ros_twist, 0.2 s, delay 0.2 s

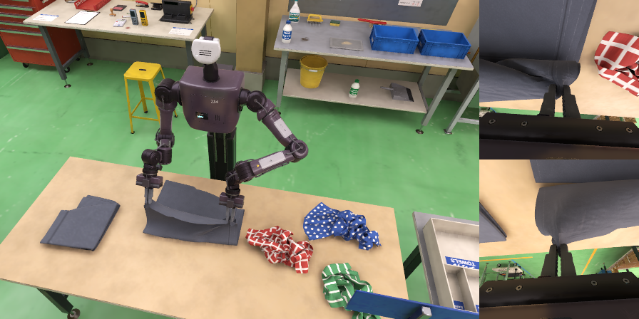R 526 -199 999, 57 0 -82, -1 100 0, 5. L 502 181 925, 50 0 -86, 0 100 0, 10. Base. Camera 1341 374 2217, -69 -12 -72, -19 98 1

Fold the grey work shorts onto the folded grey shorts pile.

right_twist: {linear: {x: -0.001, y: 0.002, z: 0.001}, angular: {x: 0.00, y: 0.00, z: 0.00}}
right_gripper: {position: 0.007}
left_twist: {linear: {x: -0.001, y: 0.002, z: 0.000}, angular: {x: 0.00, y: 0.00, z: 0.00}}
left_gripper: {position: 0.005}
cmd_vel: {linear: {x: -0.086, y: 0.001}, angular: {z: 0.00}}
